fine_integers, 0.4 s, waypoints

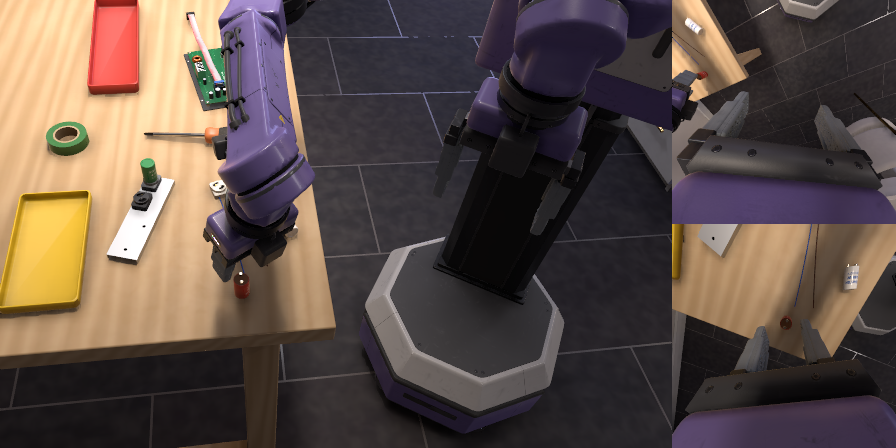R 557 -329 88, -11 -24 -97, -91 42 0, 46. L 484 -71 272, 0 0 -100, 0 100 0, 94. Camera 942 -84 711, -61 -20 -77, -41 91 9
55661,-32912,8805,15622,-24569,2050,4604,48401,-7109,27190,5,31411,16,9400

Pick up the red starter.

55164,-33649,3475,15626,-24593,2070,4604,48422,-7046,27175,2,31415,4,9400
